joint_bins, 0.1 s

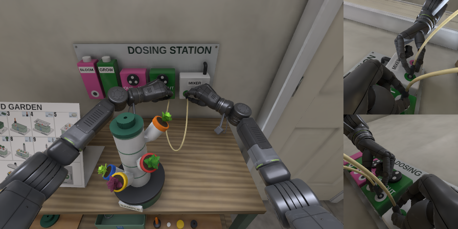R joints 56 15 -23 56 122 -45 -106, 714 -73 194, 68 63 -39, 0 52 85, 2, tips 16 34 123, 17 58 126, 6 45 62, -10 43 56, -22 42 51. L joints 69 20 -51 61 114 -35 -94, 713 15 194, 69 -45 -57, 4 81 -58, 1, tips 16 -35 124, 16 -58 125, 7 -45 63, -10 -43 56, -22 -42 51. Torso joints 248. Base. Head 0 33. Camera 124 0 550, 79 0 -61, 0 -100 0

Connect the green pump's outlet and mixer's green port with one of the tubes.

136 130 119 121 129 125 125 0 128 128 128 129 127 128 128 128 128 128 128 128 128 128 128 135 126 123 121 124 122 127 1 128 128 128 128 128 128 128 128 128 128 128 128 128 128 128 127 128 128 128 128 128
